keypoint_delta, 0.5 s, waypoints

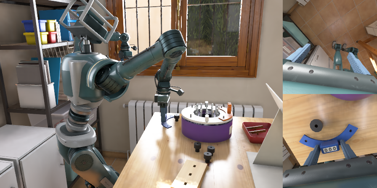R 99 440 1138, 0 100 -3, -21 -3 -98, 59. L -111 278 1649, 0 100 0, 48 0 -88, 110. Base. Camera 465, -1 27 96, 100 3 0

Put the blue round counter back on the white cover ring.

R500504500492499461508502539 L500500500 B500500500
